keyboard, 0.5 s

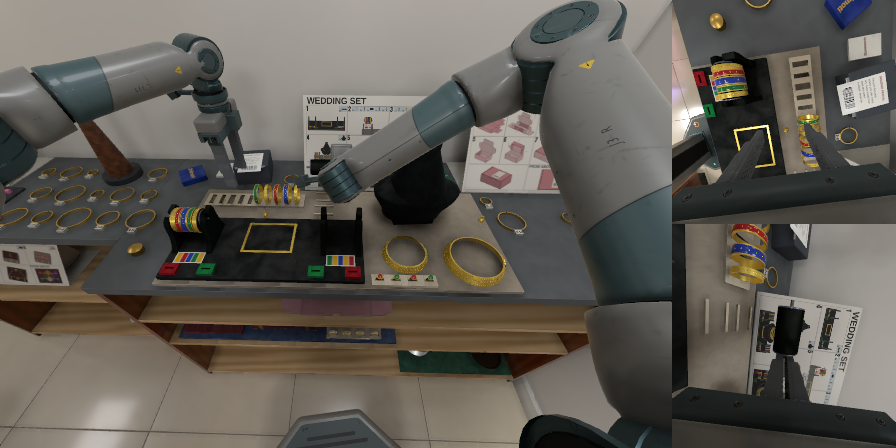R 15 400 609, 2 47 88, 1 -88 47, 4. L -263 380 554, 0 100 0, 3 0 100, 74. Base. Head -6 46. Camera 549, 0 72 69, 100 0 0

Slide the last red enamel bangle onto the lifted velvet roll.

R> d1 x4 L> d56 f71 w50
